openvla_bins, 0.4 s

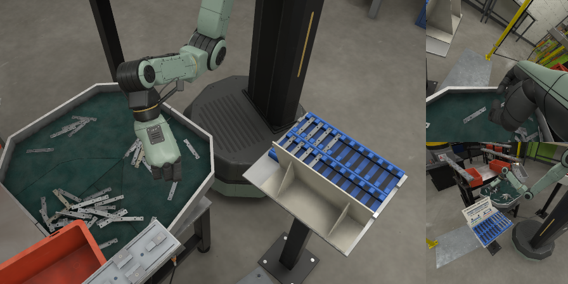R -109 70 1043, 2 58 82, 35 76 -55, 6, tips 23 39 128, 24 74 131, 8 53 89, -13 48 80. Base. Camera 1010, -1 -58 -81

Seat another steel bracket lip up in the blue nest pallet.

63 168 125 129 148 158 13 128 128 128 128 128 128 128 128 128 128 128 128 128 128 128
